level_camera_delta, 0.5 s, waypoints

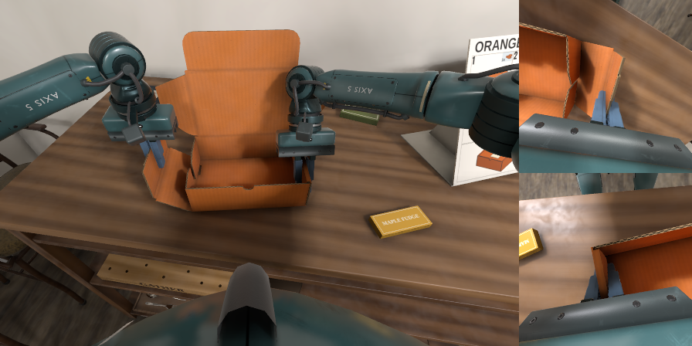R 94 415 350, 3 89 -46, -100 0 -6, 10. L -210 365 376, -2 100 1, -100 -2 -6, 2. Base. Head -2 47. Camera 442, 0 73 68, 100 0 0

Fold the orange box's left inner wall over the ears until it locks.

R501513498491501500499 L549469505500500497498 B500500500
